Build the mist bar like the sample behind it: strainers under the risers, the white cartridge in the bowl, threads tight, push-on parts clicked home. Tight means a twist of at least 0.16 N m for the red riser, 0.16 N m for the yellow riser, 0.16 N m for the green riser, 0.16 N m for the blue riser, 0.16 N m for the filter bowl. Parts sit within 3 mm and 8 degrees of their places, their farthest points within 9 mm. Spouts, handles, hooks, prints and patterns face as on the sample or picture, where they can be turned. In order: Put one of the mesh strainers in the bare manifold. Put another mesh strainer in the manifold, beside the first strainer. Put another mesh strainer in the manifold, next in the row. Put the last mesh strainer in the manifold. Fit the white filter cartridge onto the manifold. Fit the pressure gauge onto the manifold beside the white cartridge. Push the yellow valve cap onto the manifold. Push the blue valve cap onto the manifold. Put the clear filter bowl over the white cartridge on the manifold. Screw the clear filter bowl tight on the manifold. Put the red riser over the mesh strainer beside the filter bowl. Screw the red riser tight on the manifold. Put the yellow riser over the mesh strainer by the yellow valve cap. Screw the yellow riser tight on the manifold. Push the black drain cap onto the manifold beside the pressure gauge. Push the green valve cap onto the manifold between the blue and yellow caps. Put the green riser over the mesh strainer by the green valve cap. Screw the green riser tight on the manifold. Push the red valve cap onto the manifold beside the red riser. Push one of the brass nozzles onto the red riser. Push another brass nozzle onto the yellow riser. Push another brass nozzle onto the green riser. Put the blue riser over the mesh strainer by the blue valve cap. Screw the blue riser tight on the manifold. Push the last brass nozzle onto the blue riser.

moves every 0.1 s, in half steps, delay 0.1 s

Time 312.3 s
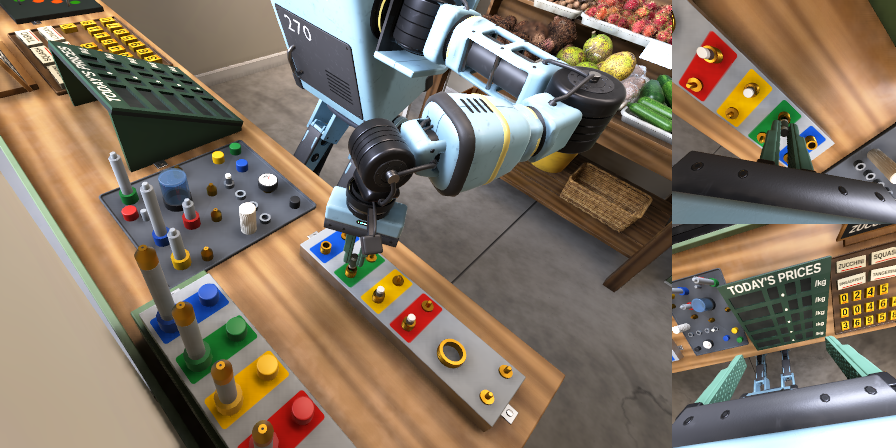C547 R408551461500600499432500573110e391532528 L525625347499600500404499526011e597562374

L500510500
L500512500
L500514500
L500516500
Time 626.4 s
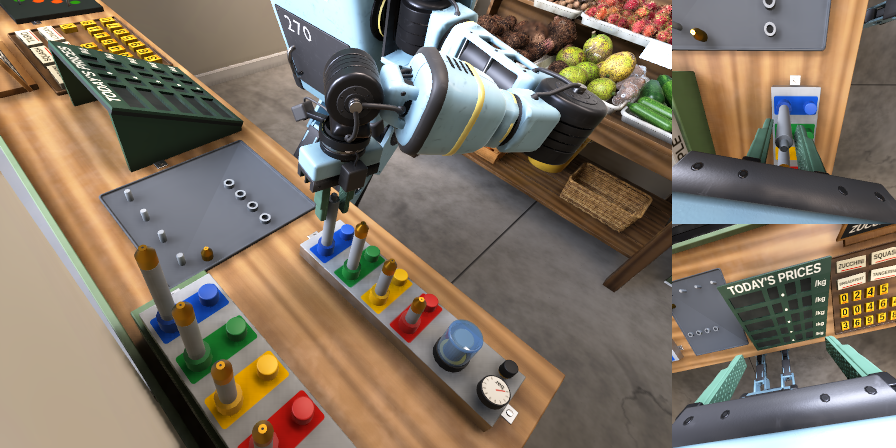C547 R408551461500600499432500573110e390532528 L514609359499600500586501551030e590565370

L500472500
L500448500
L497430501
L491426500
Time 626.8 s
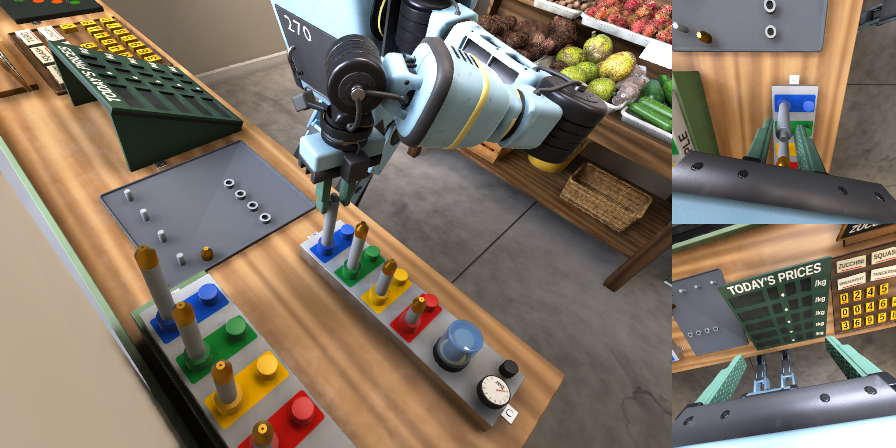C547 R408551461500600499432500573110e390532528 L514601359499600500586501551030e588563369

L479438498500496500505
L456476498500494500500e451492482
L438514498501492498500e443500480
L424538495501490498500e434506480
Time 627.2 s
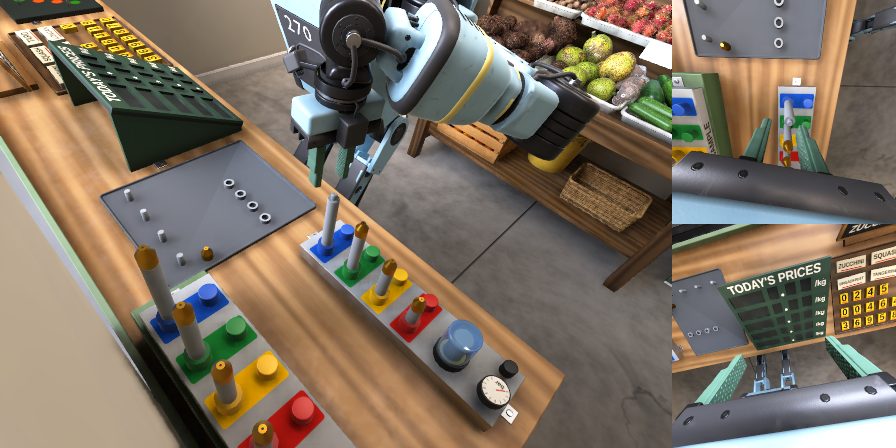C547 R408551461499600499432500573110e390532528 L509591359499600500585501553035e582562367

L415548495498488499500
L412552496497488501500
L412552496499490502500
L415552495500490500500
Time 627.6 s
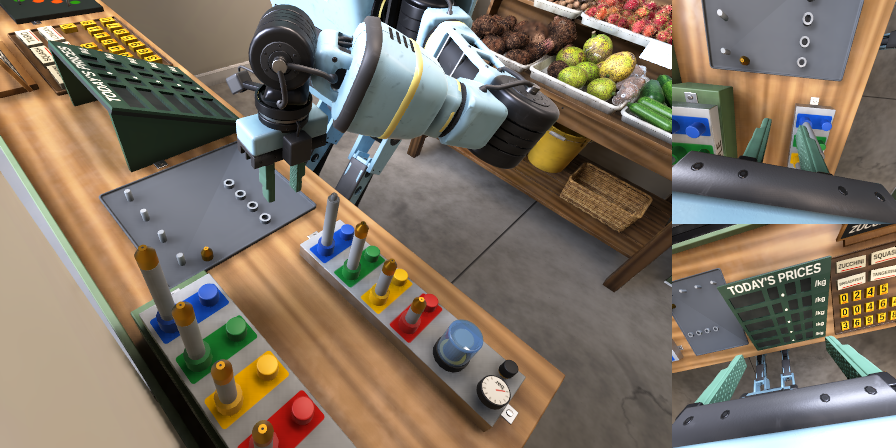C547 R408551461500600499432500573110e390532528 L489602357500600500580500560035e562565362

L415556495500488500500
L420560495499488502500
L424566495499490502500
L435572496499492502500e440524507
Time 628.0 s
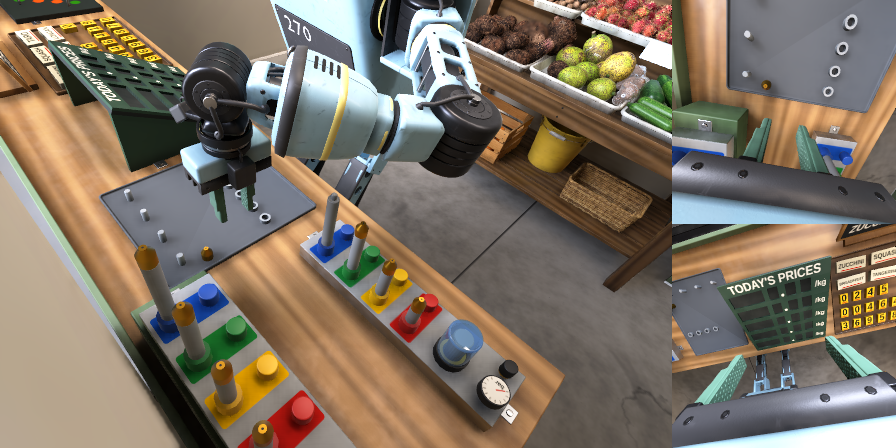C547 R408551461500600499432500573110e390532528 L471614356500600501574500567035e546571362

L447576498499494502500
L468562497499496502500
L485544499
L496526500
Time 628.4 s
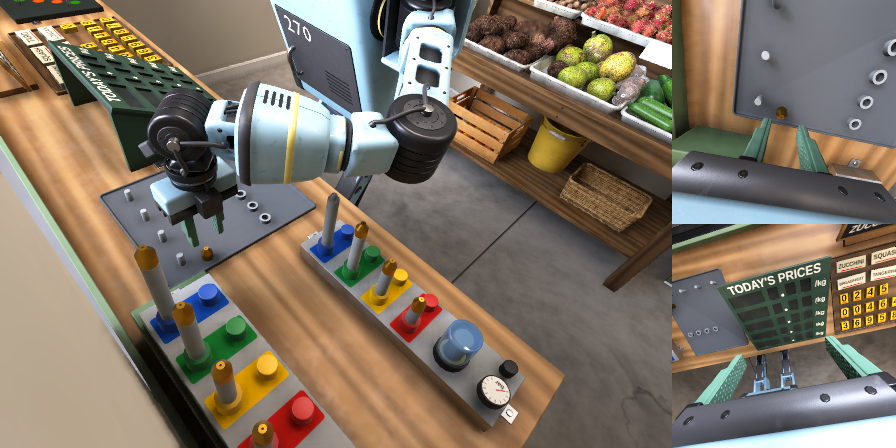C547 R408552461500600499432500573110e390532528 L462627356500600501572500570035e539575364

L500516500
L501508498
L501506498
hold
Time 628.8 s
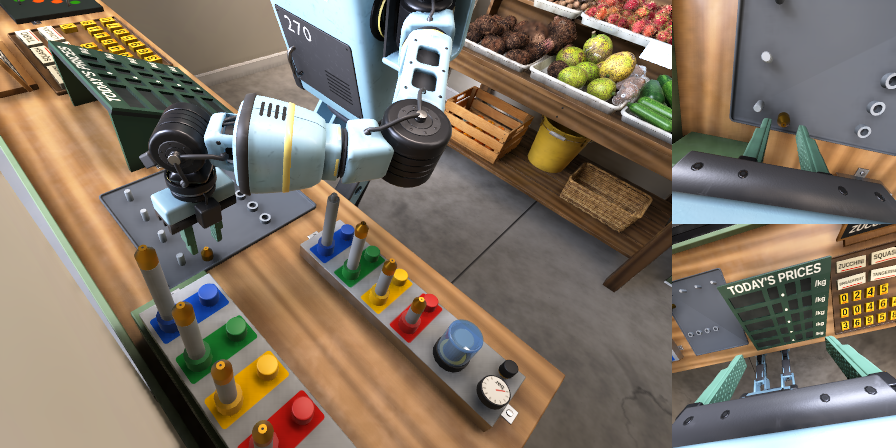C547 R408551461500600499432500573110e390532528 L461632356499600501572500570035e538577364

hold
hold
L500512500
L500524500
L502532501
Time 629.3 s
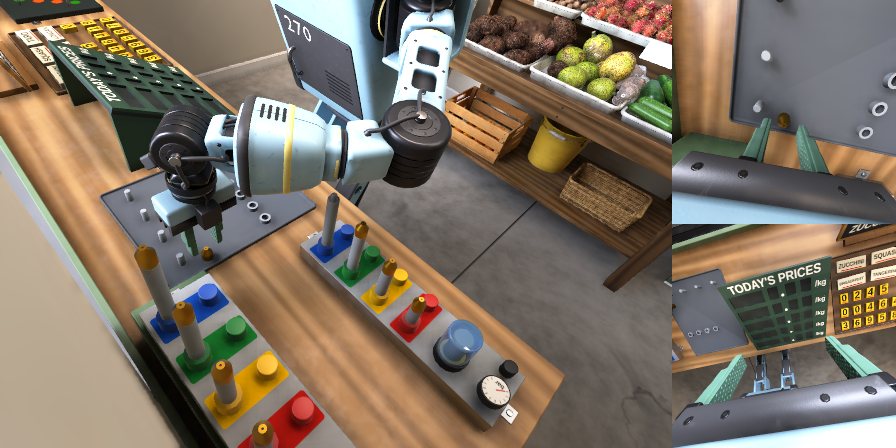C547 R408551461500600499432500573110e390532528 L461634355499600501572500570035e538578364

L500532500
L500524500
L500512500
L500504500
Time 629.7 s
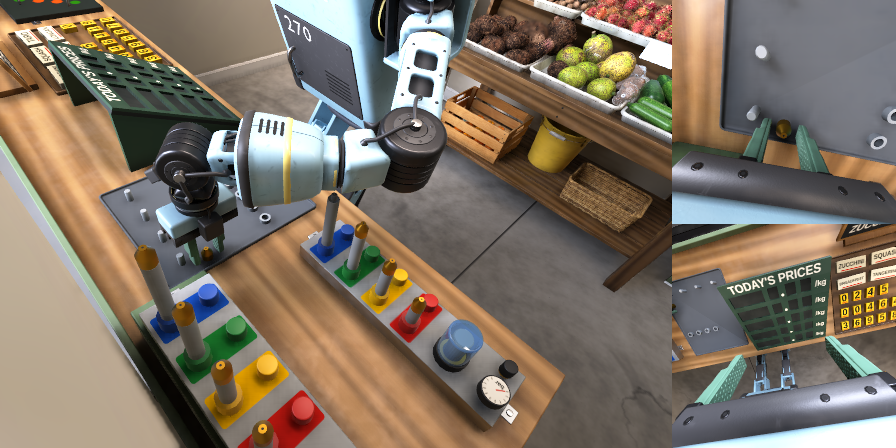C547 R408551461500600499432500573110e390532528 L461639355499600501572500570035e538581365

hold
hold
L500500500500500500475
hold
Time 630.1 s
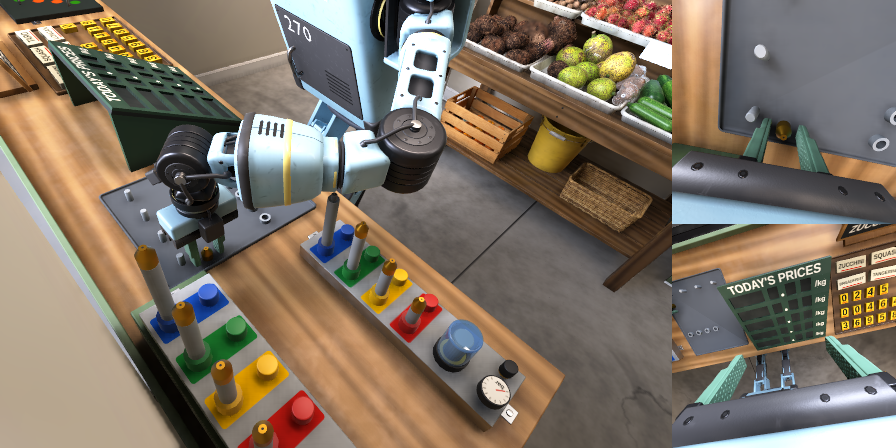C547 R408551461500600499432500573110e390532528 L461640355499600501572500570035e538581365

hold
hold
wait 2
L500486500
L504470500500498500500
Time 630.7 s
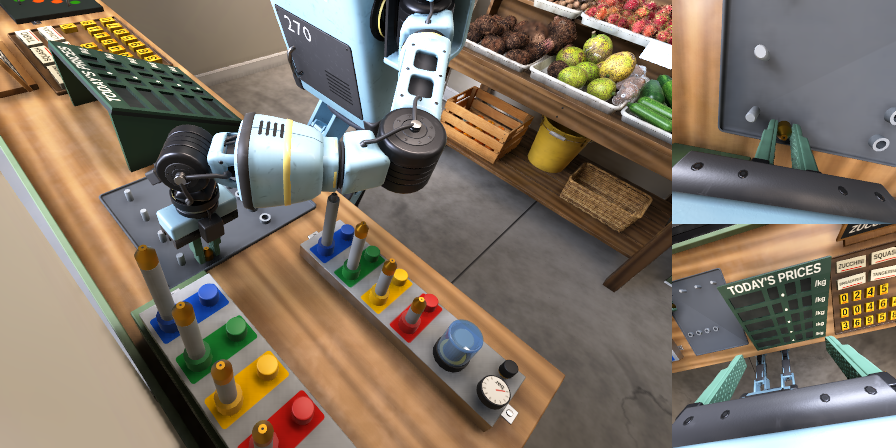C547 R408551461500600499432500573110e390532528 L462640356499600501572500570019e538580365

L513444500500494500500
L528422503500492500500e528462490
L546412503501486498500e544456489
L563414503501482498500
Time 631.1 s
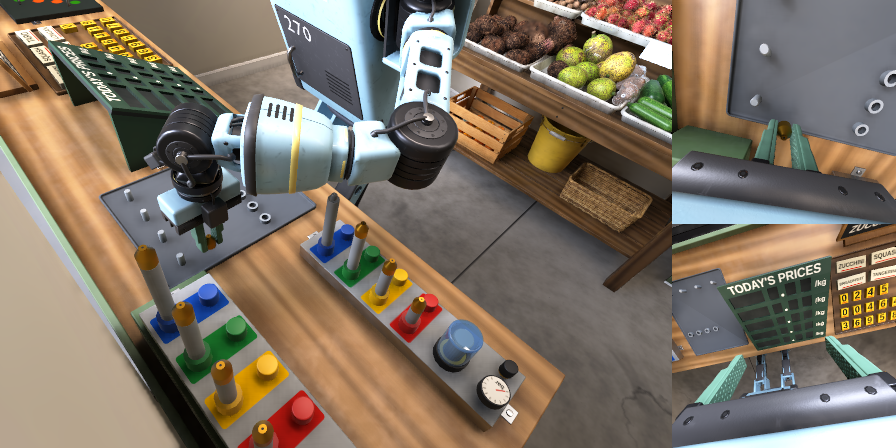C547 R408551461500600499432500573110e391532528 L464629356499600500569501572019e542576363

L574420504501478498500
L580424505500476500500
L585430505502474501500
L587432506503472499500
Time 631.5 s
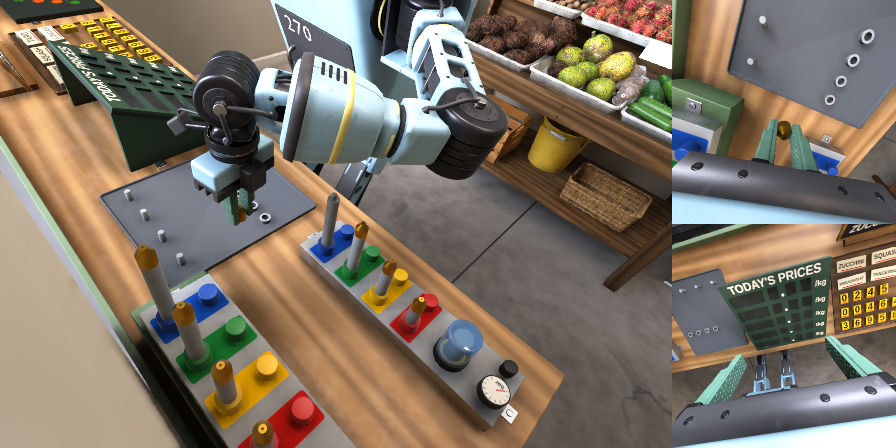C547 R408551461500600499432500573110e390532528 L482609357499600500555501583019e561567362

L591436506501472498500
L592440505501472498500
L594448505501472498500
L589458505500472500500
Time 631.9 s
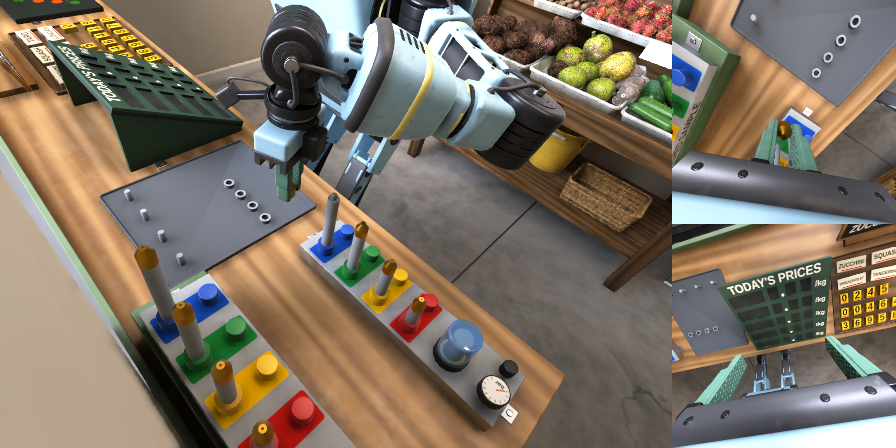C547 R408551461500600499432500573110e390532528 L501596358499600500537500593019e578563365

L565484504500480500500
L538506501501488498500
L515516501
L504514500
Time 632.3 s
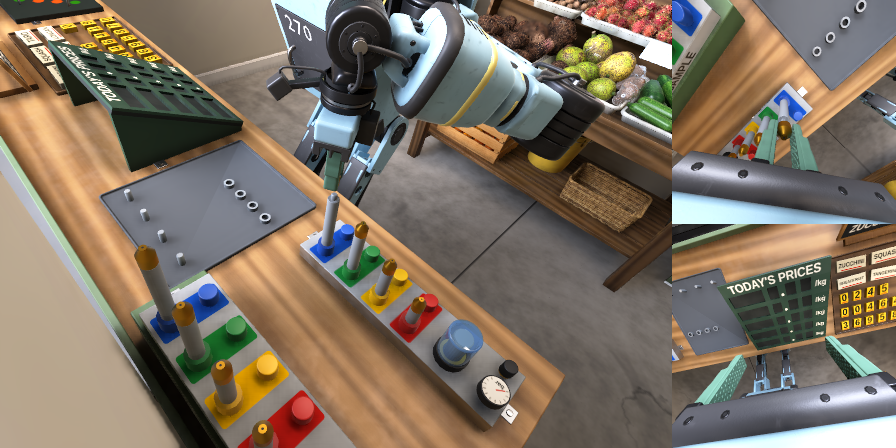C547 R408551461500600499432500573110e390532528 L514594359499600500524500597019e587563369

L500510500
hold
L500502500
hold
